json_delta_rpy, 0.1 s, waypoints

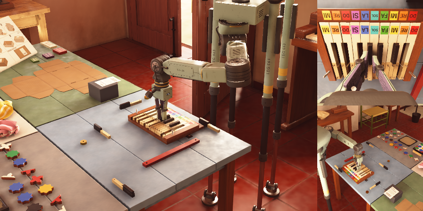R 521 -200 52, 0 0 -100, 35 94 0, 10. Base. Camera 2043 744 999, -76 -48 -45, -52 85 -3

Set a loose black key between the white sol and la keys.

{"arm": {"position": {"x": 0.0, "y": 0.0, "z": -4.0}, "grip": 0.00}, "base": {"forward": -0.7, "left": -0.1, "turn_left": 0.0}}
